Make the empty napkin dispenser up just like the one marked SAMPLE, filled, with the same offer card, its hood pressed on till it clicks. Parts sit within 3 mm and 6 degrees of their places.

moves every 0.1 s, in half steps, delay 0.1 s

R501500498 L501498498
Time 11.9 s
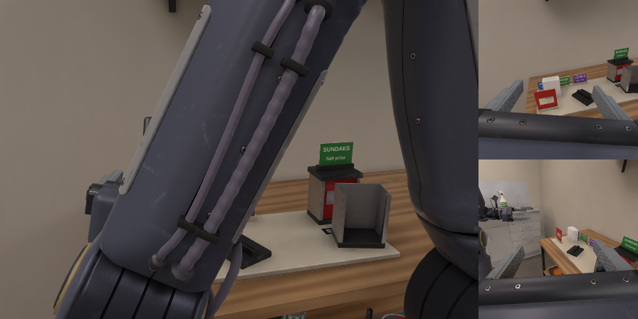C516 R612521378403507522521491597110e678465309 L480538357491507599598520507110e520464305

B504498500
B515493500
B530486500
L505500509 B542480500
B548476500
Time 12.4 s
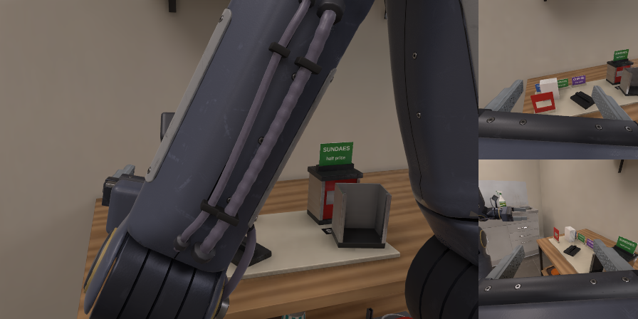C516 R615521386403507522521491597110e680465314 L483538365491507599598520507110e523464312

B549476500
B544479500
B532485500
B517492500
hold
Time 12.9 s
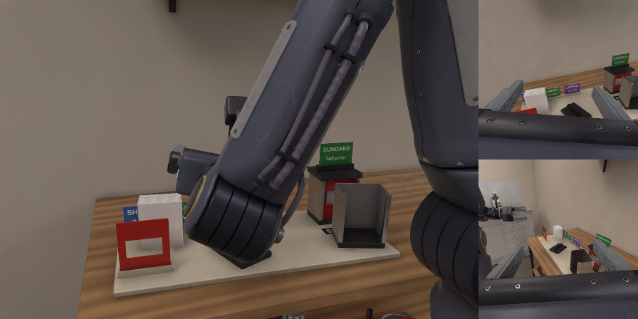C516 R626522409403507522521491597110e691465337 L494538388491507599598520507110e533464334

hold
hold
hold
hold
hold
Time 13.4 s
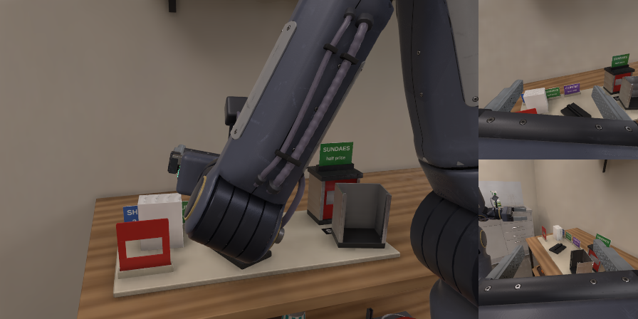C516 R626521408403507522521491597110e692465339 L494538388491507599598520507110e534464336

R501498498
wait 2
L500500500499502502470
L493506506493510510500
L486516513485520520500
L477528523475532533500
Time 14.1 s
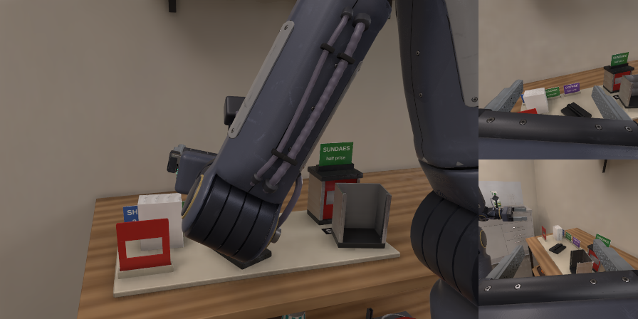C516 R626521408403507522521491597110e692465338 L494538388494509599597523504110e533464335

L469538528464540544500
L463544532453546550500
L458548532448546552500
L453550530443542552500
L449550528439538552500
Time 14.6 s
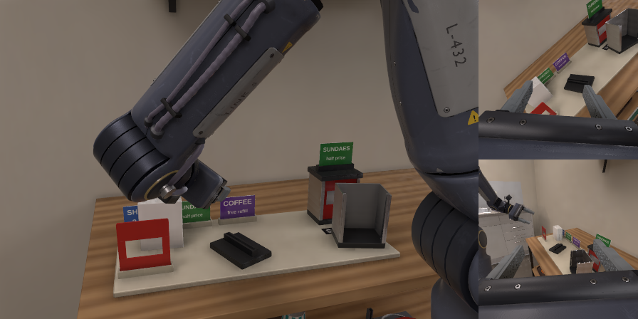C516 R626521408403507522521491597110e692465338 L485549396519545587575550457080e527467335

L445550527434532553500
L444546524433526552500
L444542520436520549500
L444538520437514547500
L444536520439508548500
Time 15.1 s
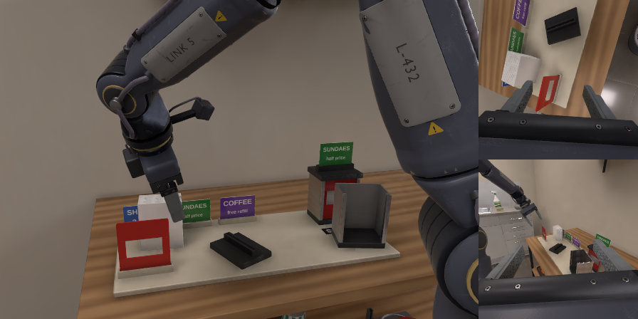C516 R626521408403507522521491597110e692465338 L470562403507590542535537414080e522470339

L444534520438504550500
L453528515447500543500
L463520510460496533500
L480510500476496520500
hold
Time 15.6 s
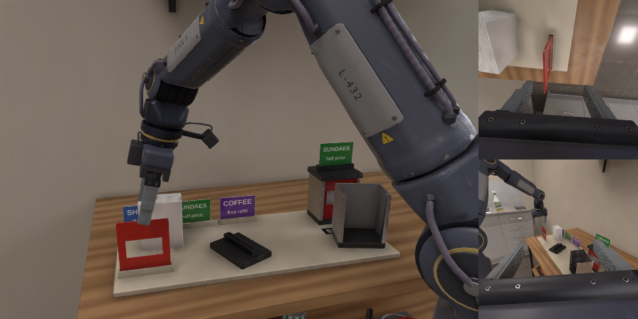C516 R626521409403507522521491597110e692465338 L457569409472596496524503403080e514477354

L500498494
hold
L502500496
hold
hold
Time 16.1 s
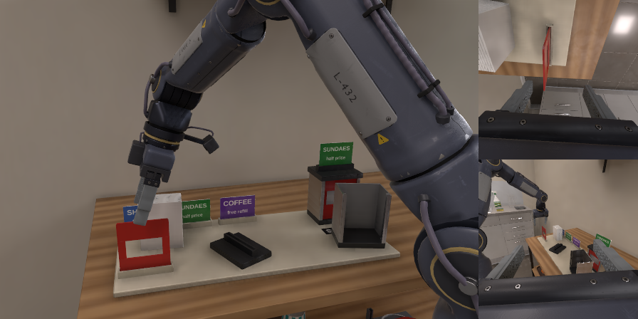C516 R626521408403507522521491597110e692465338 L456570409468594492524500403080e514478356

L504498495
hold
hold
hold
L495500511500500500460
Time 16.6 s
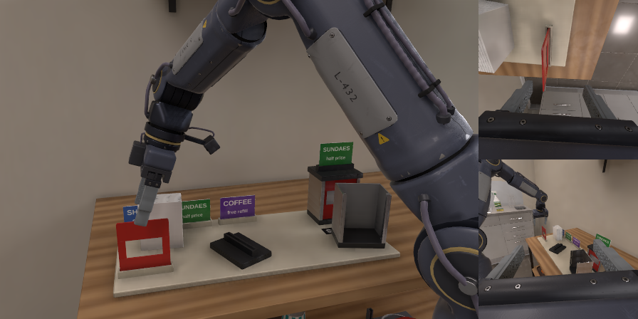C516 R626521409403507522521491597110e692465338 L456570408468594492524500403080e514477356

L491506527500500500460
L489520532500500500460e479524524
L491532527499500502460e477526523
L495538513501500503472
L499538502502500501500
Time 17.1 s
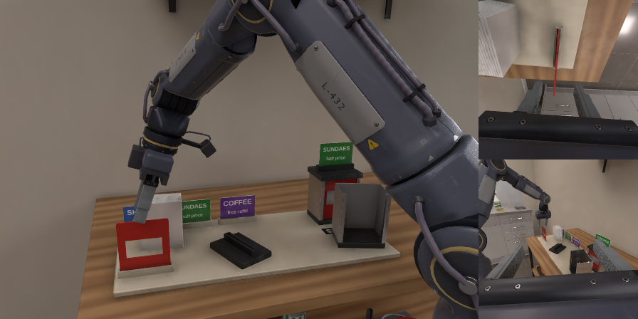C516 R626521409403507522521491597110e692465339 L454574414468594491524499403042e510482361

L502536496
L501532498
L501518498
L503506499
hold
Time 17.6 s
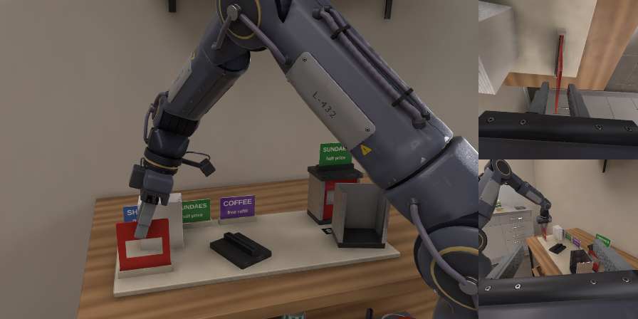C516 R626521409403507522521491597110e692465338 L453583415468594492525500403029e508485364

L503498499500500500471
hold
hold
hold
hold
hold
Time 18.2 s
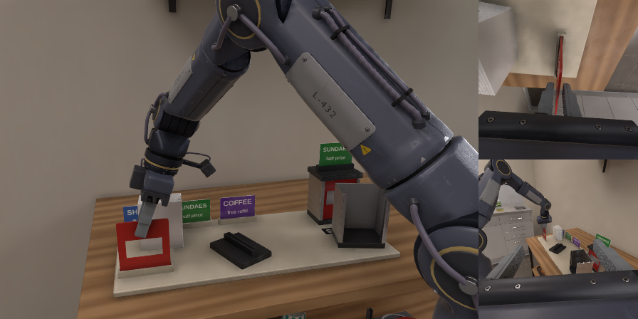C516 R626521409403507522521491597110e692465339 L454583415468594492525500403006e508485364

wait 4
L501496498
hold
hold
hold
L501478498
L501456498
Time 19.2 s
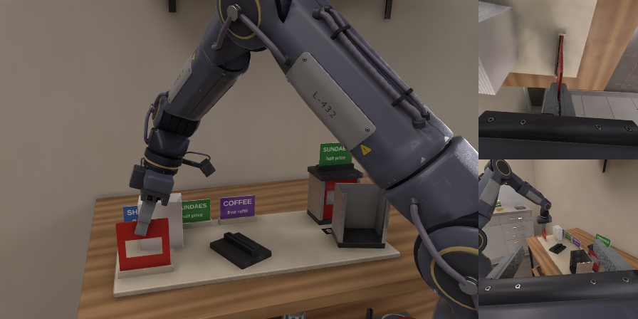C516 R626521409403507522521491597110e692465339 L454583415468594492525500403002e508485364

L504434500500502500500
L510422502
L529406508500504500500
L551396513500508500500
L579400518500508500500
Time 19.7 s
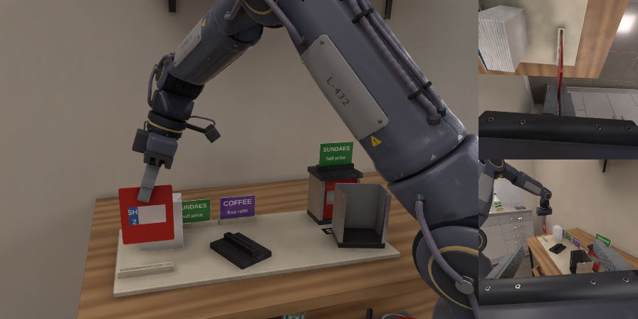C516 R625521409403507522521491597110e692465339 L457564416468594493522500402002e513479359

L600416525500508500500
L616438529500508500500
L621452532498508499500
L624466531498508499500e518490494
L626476531500508500500
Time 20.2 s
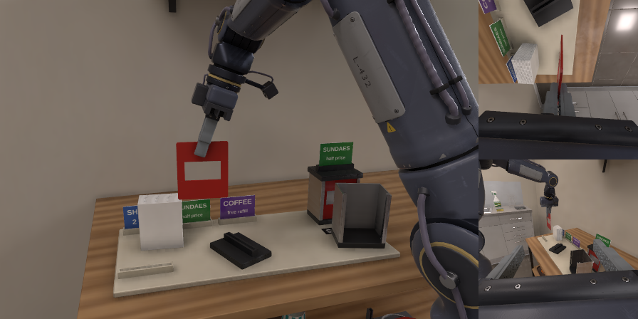C516 R626521409403507522521491597110e692465339 L488545425467594495514500401002e524470353

L628486532500506500500
L629490533501508498500
L629496535501508498500
L628498532500508500500
L629502533500508500500
